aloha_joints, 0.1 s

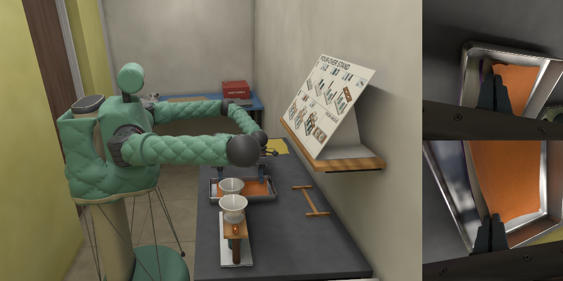R joints 102 34 -112 136 90 -94 103, 486 -123 856, -2 -37 -93, -5 -93 37, 2. L joints 86 25 -93 107 -91 65 -102, 687 -131 855, -2 -37 -93, -4 -93 37, 2. Torso joints 579. Base. Camera 398 -1450 1626, 4 93 -38, 100 -6 -6
[1.496, 0.432, -1.623, 1.859, -1.592, 1.135, -1.774, 0.02, 1.773, 0.599, -1.958, 2.375, 1.566, -1.635, 1.798, 0.02, 0.579, 0.000, 0.000, 0.000]

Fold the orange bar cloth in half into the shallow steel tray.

[1.494, 0.434, -1.624, 1.859, -1.593, 1.134, -1.776, 0.00, 1.771, 0.597, -1.959, 2.374, 1.564, -1.634, 1.799, 0.00, 0.579, 0.000, 0.000, 0.000]
